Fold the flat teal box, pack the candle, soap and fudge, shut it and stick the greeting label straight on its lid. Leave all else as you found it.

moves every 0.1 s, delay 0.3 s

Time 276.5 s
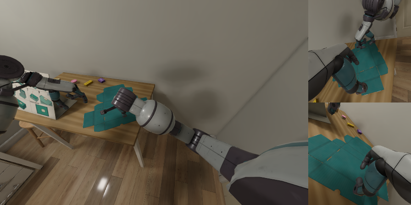C545 R449626355496599510460489591019t524530633i525585635m508554592e560633306 L396603355500600499410500456047t521488652i521396654m508446593e364589245 E476546

R489504480501502501500 L501534516
R489505481501502501500 L500534508501501500500
R491506485 L499535502
R493506488501501500500 L500535501
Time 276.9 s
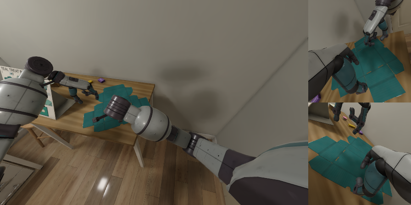C545 R445628347495599512463488592019t524530633i525586635m508554593e555636302 L399616368500600499407499463047t521488652i521396654m508446593e372591257 E476546

R495508492e500503497 L500530500
R497510494 L500524500
R499512498 L500514500
R499513498 L500505500
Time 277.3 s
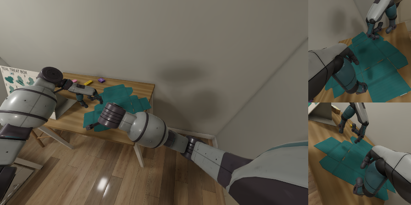C545 R442630342495599513464486592019t524530633i525586635m508554593e553638299 L399629369500600499407500463047t521488652i521396654m508446593e375596256 E476546

R500511499
R500509500
R500505500
hold
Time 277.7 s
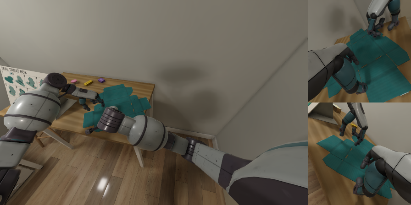C545 R441635341495599513464486592019t524530633i525586635m508554593e554639297 L399632369500600500407500463047t521488652i521396654m508446593e375597255 E476546

hold
hold
R500505500 L501506498
R500510500 L502511497
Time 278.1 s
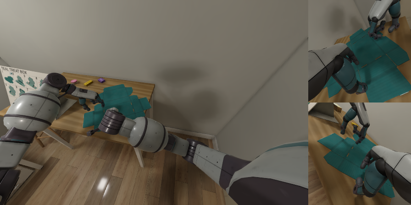C545 R441636341495599513464486592019t524530633i525586635m508554593e555639297 L399632369500600500407500463047t521488652i521396654m508446593e375597255 E476546

R500511500 L502514497e499504495
R499508500 L501511498
R500507500 L500509499
R500506500 L500509500
R500505500 L500508500
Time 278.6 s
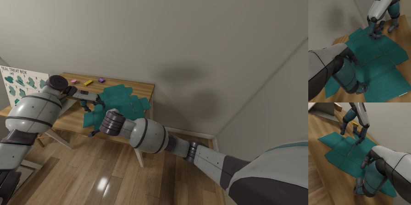C545 R441639341495599513464486592019t524530633i525586635m508554593e556640296 L399636368500600500407500463047t521488652i521396654m508446593e375598253 E476546

R500504500 L500508500
L500508500
Lt501499501
hold
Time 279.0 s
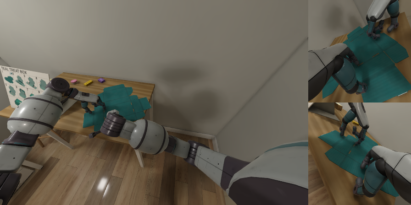C545 R441642341495599513464486592019t524530633i525586635m508554593e557641295 L399639368500600500407500463047t521488652i521396654m508446593e375599253 E476546

hold
Li500499501
L499508500500500500500t501499500
R499501502
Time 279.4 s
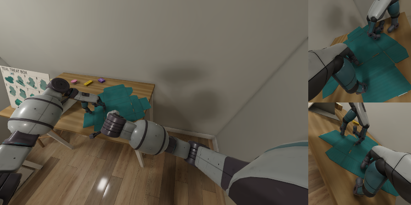C545 R441642341495599513464486592019t524530633i525586635m508554593e557641295 L399639368500600500407500463047t521488653i521397654m508446593e375599253 E476546

hold
hold
hold
R499502501
